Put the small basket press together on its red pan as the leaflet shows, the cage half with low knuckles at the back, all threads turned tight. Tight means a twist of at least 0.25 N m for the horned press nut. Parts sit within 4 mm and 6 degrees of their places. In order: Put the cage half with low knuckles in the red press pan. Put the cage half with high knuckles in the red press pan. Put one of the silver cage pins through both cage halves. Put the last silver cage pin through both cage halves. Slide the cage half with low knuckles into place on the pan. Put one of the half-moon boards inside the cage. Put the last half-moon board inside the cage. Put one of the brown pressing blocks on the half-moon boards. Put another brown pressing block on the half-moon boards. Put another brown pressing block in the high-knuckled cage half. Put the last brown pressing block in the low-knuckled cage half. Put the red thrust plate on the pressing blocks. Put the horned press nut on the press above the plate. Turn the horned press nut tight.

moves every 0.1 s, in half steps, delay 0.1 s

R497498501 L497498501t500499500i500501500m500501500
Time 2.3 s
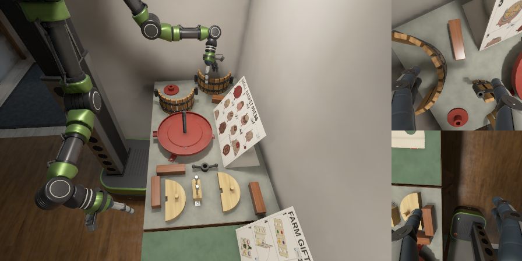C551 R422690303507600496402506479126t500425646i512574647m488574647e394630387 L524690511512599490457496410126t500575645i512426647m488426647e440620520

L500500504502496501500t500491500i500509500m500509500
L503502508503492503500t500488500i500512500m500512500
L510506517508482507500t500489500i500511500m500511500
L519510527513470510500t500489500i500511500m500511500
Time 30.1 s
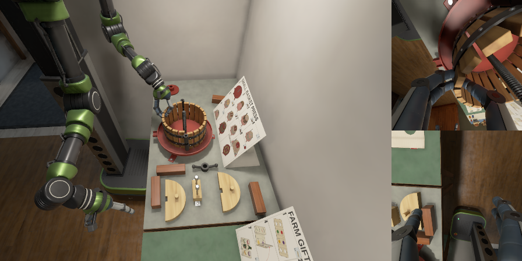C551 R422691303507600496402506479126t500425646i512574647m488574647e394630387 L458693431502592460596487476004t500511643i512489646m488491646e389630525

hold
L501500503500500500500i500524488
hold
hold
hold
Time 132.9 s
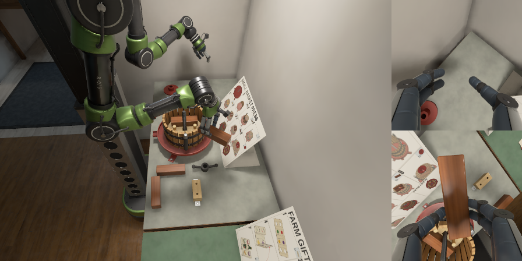C551 R511669390506598483450488414035t500474644i512526647m488526646e418625355 L513676536533590527564500423045t500531645i512470647m488470646e433630466

R391506577504444500500
R392510575503442499500
R393516573503442499500
R402524568502446501500
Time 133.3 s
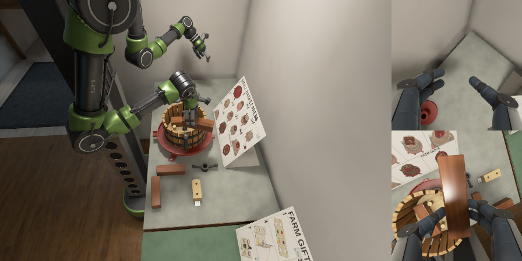C551 R492670404512598487482490402035t500474644i512526647m488526646e416621339 L513676536533590527564500423045t500531645i512470647m488470646e433630466

R414532558502454501500
R441534541500468500500
R464530524500480500500
R484522513
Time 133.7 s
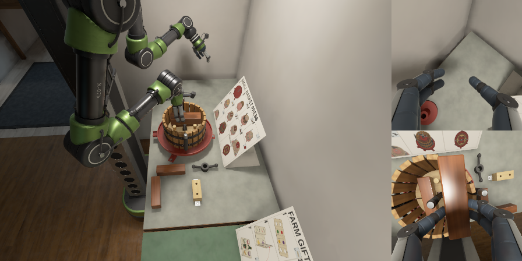C551 R481676412515598490504489401035t500474644i512526647m488526646e423620330 L513676536533590527564500423045t500531645i512470647m488470646e433630466

R493512506502496501500
R497504503
hold
hold
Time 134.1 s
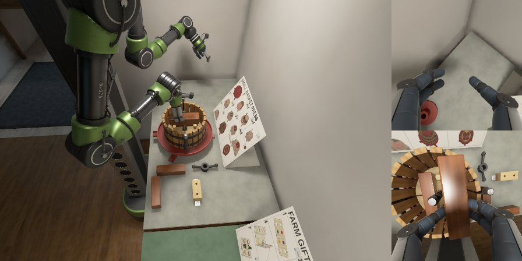C551 R480677413515599491506490401035t500474644i512526647m488526646e423620330 L513676536533590527564500423045t500531645i512470647m488470646e433630466

R499504504501500498500
R498508510501500496500
R498520510502500494500
R499532508
R498548506
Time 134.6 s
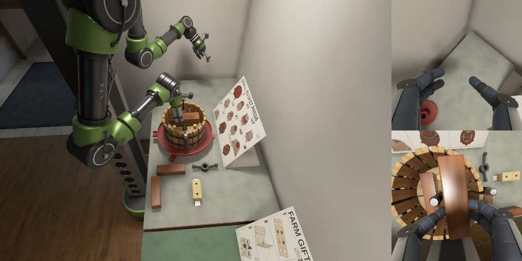C551 R480680414517598491506490401035t500474644i512526647m488526646e424620329 L513676536533590527564500423045t500531645i512470647m488470646e433630466

R499560502
R500568500t500531487i500472489m500472490
R498572499
R498570499
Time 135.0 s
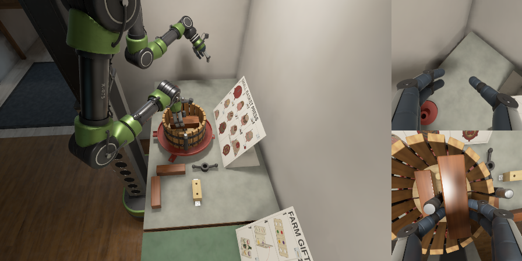C551 R480691415517598492506490401035t500474644i512526647m488526646e425621331 L513676536533590527564500423045t500531645i512470647m488470646e433630466

R498564499
R498550499
R498536499
R498524499
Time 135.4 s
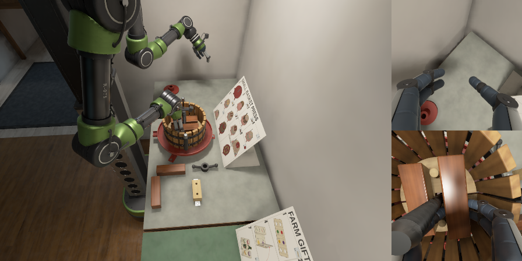C551 R480702415517598491506490401035t500474644i512526647m488526646e427622332 L513676536533590527564500423045t500531645i512470647m488470646e433630466

R500516500
hold
hold
R498500499
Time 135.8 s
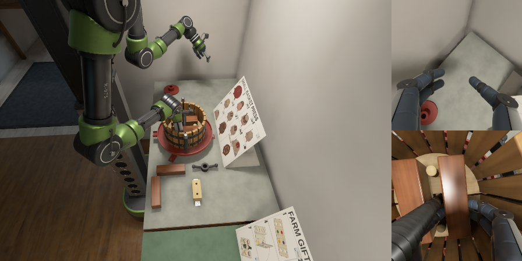C551 R480705415517598492506491401035t500474644i512526647m488526646e427622333 L513676536533590527564500423045t500531645i512470647m488470646e433630466

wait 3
R498500499t500524491i500478492m500479493
Rt500508498i500492498m500492498
Rt500499500i500501500m500501500
Rt500498500i500502500m500502500
Ri500502500m500502500
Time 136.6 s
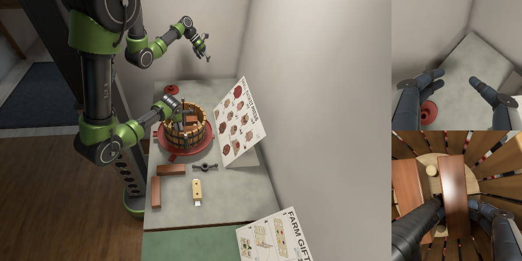C551 R480705415517598492506491401039t500471644i512528647m488528646e427622333 L513676536533590527564500423045t500531645i512470647m488470646e433630466

hold
R498498499
R498490499
R498476499
R498448499m500501500
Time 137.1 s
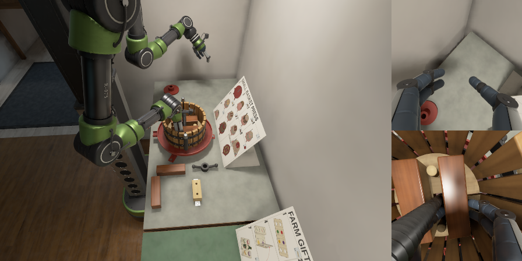C551 R480703415517598492506491401041t500471644i512529647m488529646e427622332 L513676536533590527564500423045t500531645i512470647m488470646e433630466

R498420499
R500394500
R503380499501502498500i500501500m500501500
R513378501504502495500t500499501
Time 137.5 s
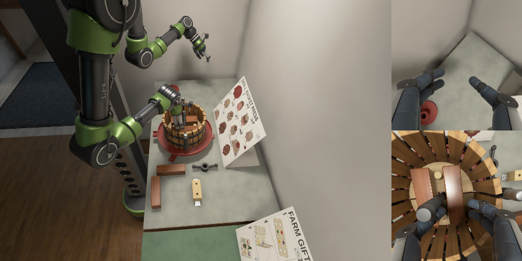C551 R480687415517598492505491401041t500471644i512529647m488529646e425620330 L513676536533590527564500423045t500531645i512470647m488470646e433630466

R531390504510502491500
R564426506521500480500t500498501
R602462513531502471500
R620496507532502478500
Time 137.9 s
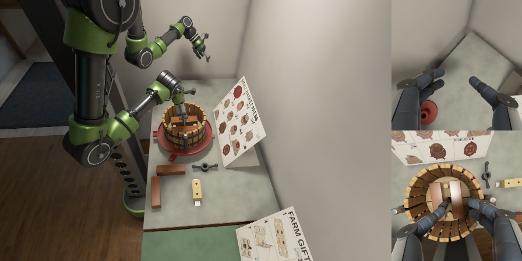C551 R490672416526596503505501400043t500470645i512530647m488530646e419620332 L513676536533590527564500423045t500531645i512470647m488470646e433630466

R629508500530504489500
R633512491524502505500
R631514484517502516500
R624512481512502507500
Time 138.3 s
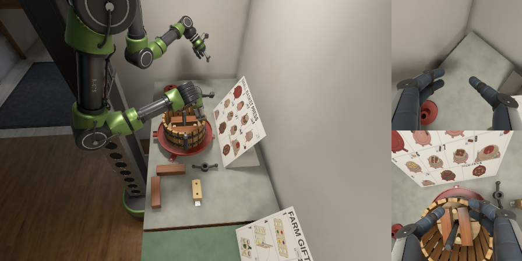C551 R513674415527595517503517402043t500469645i512530647m488530646e420625353 L513676536533590527564500423045t500531645i512470647m488470646e433630466

R611512480508504490500
R581510485506504481500
R554506489504504478500
R524502494
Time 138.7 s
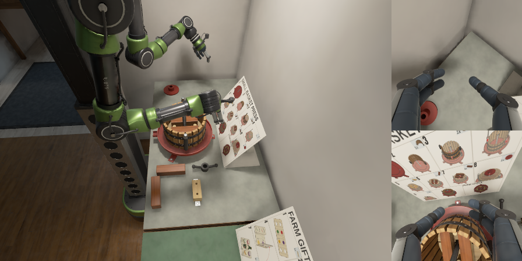C551 R529676413534592521502521402043t500469645i512530647m488530646e428628360 L514676536533590527564500423045t500531645i512470647m488470646e433630466

hold
hold
R500500500
hold
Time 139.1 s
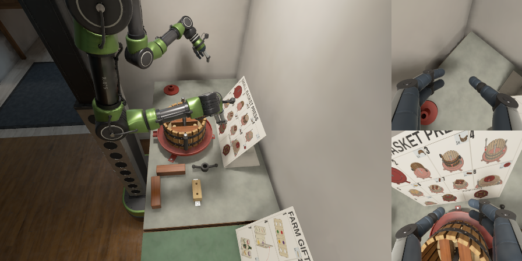C551 R531676413537591521502522402043t500469645i512530647m488530646e428628360 L513676536533590527564500423045t500531645i512470647m488470646e433630466

hold
hold
B497498500
B487491500
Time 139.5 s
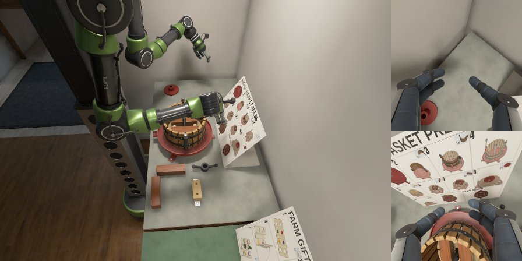C551 R530676412536591521502521402043t500469645i512530647m488530646e427628360 L513676536533591527564500423045t500531645i512470647m488470646e432630465

B474482500
B462475501
B456471501
B456471500
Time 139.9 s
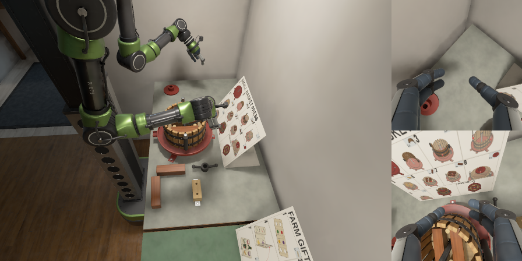C551 R517676402537591521503522402043t500469645i512530647m488530646e413628349 L499676526533591527564500423045t500531645i512470647m488470646e418630454

B462474500
B473481500
B487491500
hold
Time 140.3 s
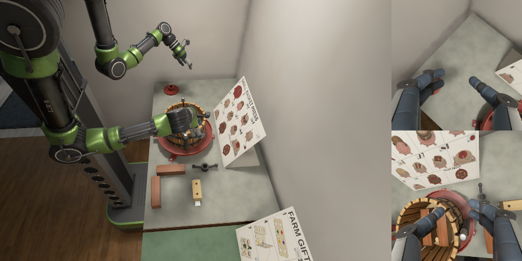C551 R503675391537590522503522403043t500469645i512530647m488530646e402628340 L486675515533590528564500423045t500531645i512470647m488470646e407630445

hold
hold
hold
hold
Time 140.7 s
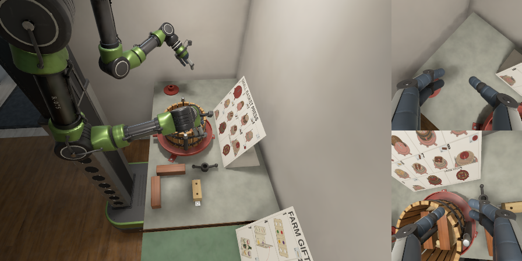C551 R506676394536591521503521402043t500469645i512530647m488530646e402628340 L489677517532591527564500423045t500531645i512470647m488470646e407630446

hold
hold
hold
hold
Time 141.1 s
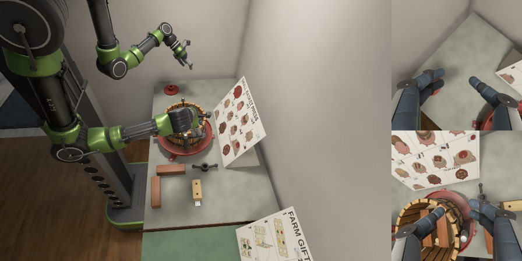C551 R505676392537591521503522402043t500469645i512530647m488530646e402628340 L487676516533590528564500423045t500531645i512470647m488470646e407630445

hold
hold
hold
R499502493496494499500t500494500i500506500m500506500
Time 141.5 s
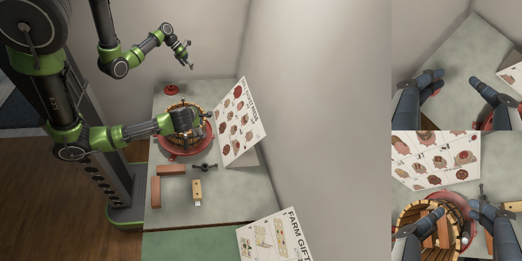C551 R505676393537591521503522402043t500469645i512530647m488530646e402628340 L488676517533590527564500423045t500531645i512470647m488470646e407630446

R501508487493486497500t500488500i500513500m500512500
R504516478485470494500t500488500i500512500m500512500
R506524468477456493500t500492500
R509532461471446491500
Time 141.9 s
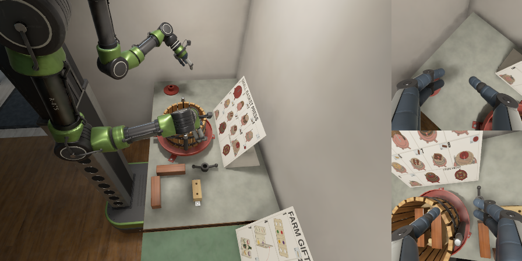C551 R506679388536591519522511403067t500457645i512541647m488541646e405629342 L488676516533590527564500423045t500531645i512470647m488470646e407630446

R510536454469440492500
R508538454467436491500
R506536453466434493500
R503536456466432493500
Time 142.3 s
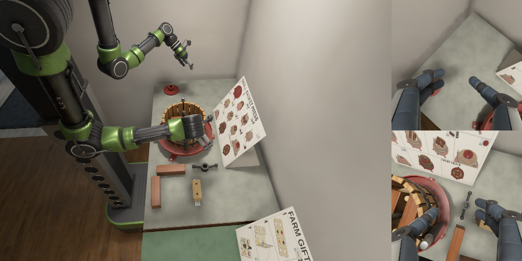C551 R508686380535593515558491419068t500457645i512542647m488542646e412630344 L488676516533590527564500423045t500531645i512470647m488470646e407630446

R499536459468432494500
R493536463468432494500
R488538465470434494500
R482536469470434494500
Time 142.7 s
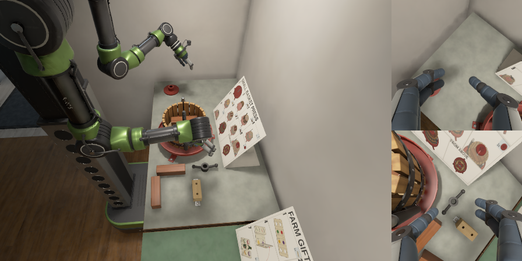C551 R507692374534594512582477448068t500457645i512542647m488542646e418631345 L488676516533590527564500423045t500531645i512470647m488470646e407630446

R477536471470432494500
R470536477472430495500
R465536480473430493500
R459536484474432494500
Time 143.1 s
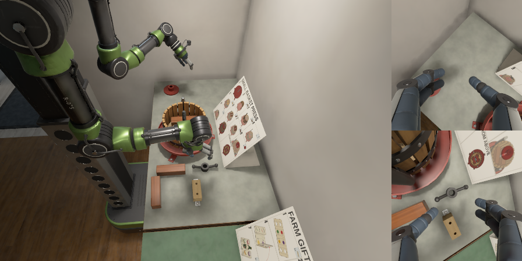C551 R503699370532594509594468490068t500457645i512542647m488542646e417631345 L488676516533590527564500423045t500531645i512470647m488470646e407630445

R453536488474432494500
R452534491476430495500
R451534493478428496500
R452530496480428496500
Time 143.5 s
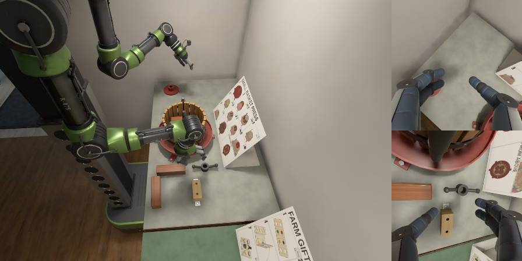C551 R495705368532594509588467535068t500457645i512542647m488542646e412630342 L488676516533590527564500423045t500531645i512470647m488470646e407630446

R454530497481428499500
R456528497483428500500
R457528500485428500500
R461524501489428500500
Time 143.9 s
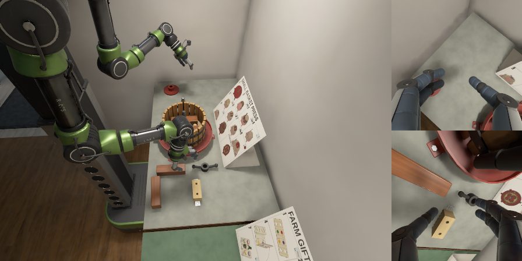C551 R487710368527595512563473573068t500457645i512542647m488542646e407629339 L488676516533590527564500423045t500531645i512470647m488470646e407630446

R462524504491428501500
R464522505493426501500
R464522505496426500500
R466520504497430501500
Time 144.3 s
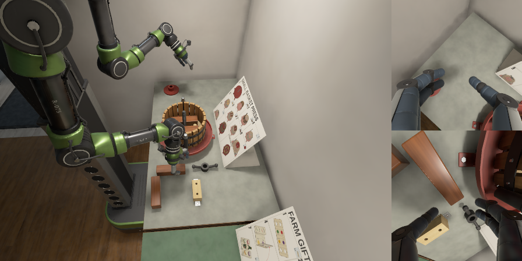C551 R480715369518596520519477595068t500457645i512542647m488542646e404628335 L488676516533590527564500423045t500531645i512470647m488470646e407630446

R470518505500438500500
R479512504502452501500
R486508503503468499500
R491504501501482498500
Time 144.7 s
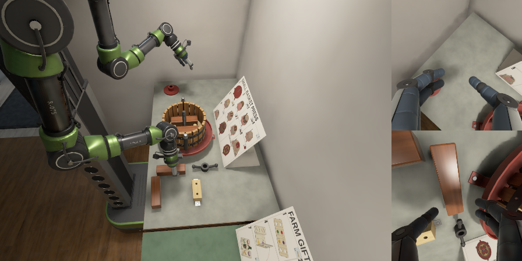C551 R476717370512596524493476597068t500457645i512542647m488542646e400627332 L488676516533590527564500423045t500531645i512470647m488470646e407630446

R496502500
hold
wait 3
R498508499502500501500t500505500i500495500m500495500
R498520499
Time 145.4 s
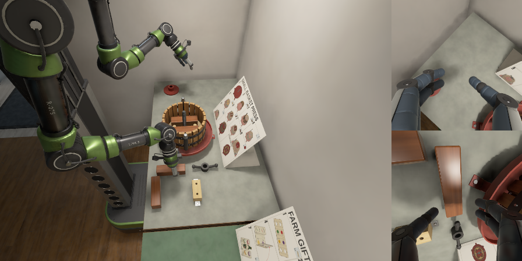C551 R476718370512596524490477597068t500457645i512542647m488542646e400627332 L488676516533590527564500423045t500531645i512470647m488470646e407630446

R500538500t500505500i500495500m500495500
R499548502t500505500i500495500m500495500
R497544501t500505500i500495500m500495500
R498534499t500505500i500495500m500495500
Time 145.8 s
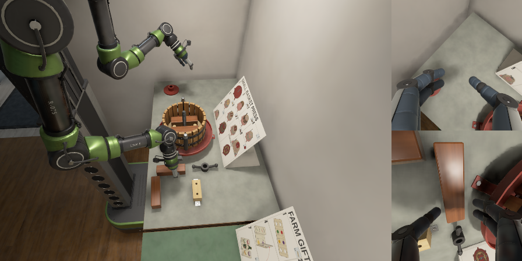C551 R476724371511596525490476597056t500463645i512536647m488536646e402628333 L488676516533590527564500423045t500531645i512470647m488470646e407630446

R500518500t500505500i500495500m500495500
Rt500505500i500495500m500495500
R498502499t500505500i500495500m500495500
Rt500505500i500495500m500495500
